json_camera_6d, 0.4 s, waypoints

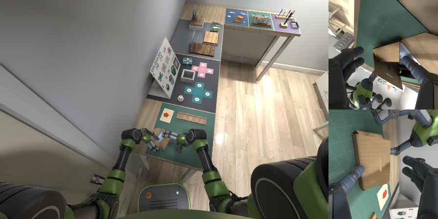R 24 187 938, -82 2 58, -47 -61 -64, 72, tips 0 -45 146, 12 44 147, -12 44 147. L -41 224 946, 66 56 50, -11 -59 80, 73, tips 0 45 146, 12 -44 147, -12 -44 147. Base. Camera 956, 0 -53 -85
{"right": {"position": [0.024, 0.187, 0.938], "rotation": [-0.340, 0.792, -0.507, -0.469, -0.610, -0.639], "gripper": 0.072, "thumb": [0.000, -0.045, 0.146], "index": [0.012, 0.044, 0.147], "middle": [-0.012, 0.044, 0.147]}, "left": {"position": [-0.041, 0.224, 0.946], "rotation": [-0.743, 0.586, 0.324, -0.114, -0.587, 0.801], "gripper": 0.073, "thumb": [0.000, 0.045, 0.146], "index": [0.012, -0.044, 0.147], "middle": [-0.012, -0.044, 0.147]}, "base": [0.000, 0.000, 0.000]}

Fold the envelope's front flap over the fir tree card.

{"right": {"position": [0.026, 0.182, 0.931], "rotation": [-0.340, 0.793, -0.505, -0.456, -0.609, -0.649], "gripper": 0.069, "thumb": [0.000, -0.042, 0.146], "index": [0.012, 0.045, 0.147], "middle": [-0.012, 0.045, 0.147]}, "left": {"position": [-0.040, 0.230, 0.951], "rotation": [-0.747, 0.589, 0.308, -0.110, -0.567, 0.816], "gripper": 0.081, "thumb": [0.000, 0.054, 0.146], "index": [0.012, -0.044, 0.147], "middle": [-0.012, -0.044, 0.147]}, "base": [0.000, 0.000, 0.000]}
